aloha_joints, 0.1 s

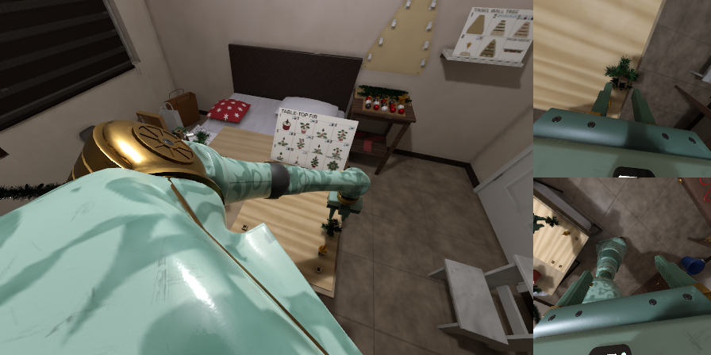R joints 126 54 -94 116 -106 128 -161, 338 -235 650, 0 0 -100, 0 -100 0, 110. L joints 43 19 -51 49 71 -88 88, 506 237 149, 1 -1 -100, 65 -76 2, 35. Torso joints 564. Base. Head 56 49. Camera 60 65 820, 37 55 -75, 83 -56 0
[0.757, 0.324, -0.888, 0.858, 1.231, -1.527, 1.528, 0.32, 2.192, 0.940, -1.642, 2.027, -1.855, 2.238, -2.812, 1.00, 0.564, 0.000, 0.000, 0.000, 0.982, 0.847]

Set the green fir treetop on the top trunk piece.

[0.761, 0.305, -0.891, 0.808, 1.217, -1.490, 1.495, 0.32, 2.192, 0.940, -1.642, 2.027, -1.855, 2.238, -2.812, 1.00, 0.564, 0.000, 0.000, 0.000, 0.982, 0.847]
